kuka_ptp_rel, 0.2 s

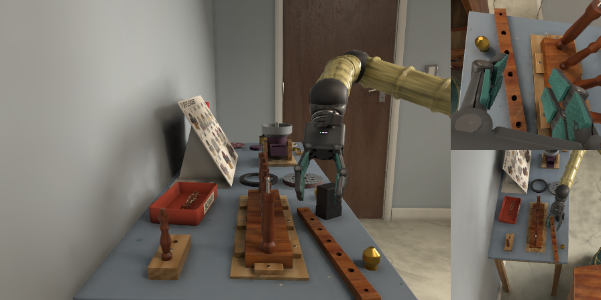R joints 120 50 67 126 106 39 -3, 624 -16 103, 20 62 -75, 96 -29 2, 60. Torso joints 440. Camera 759 612 321, 7 -98 -21, -100 -7 -3

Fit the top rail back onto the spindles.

PTP_REL {A1 -3.86, A2 -0.60, A3 2.91, A4 -2.43, A5 7.14, A6 3.29, A7 -13.13}
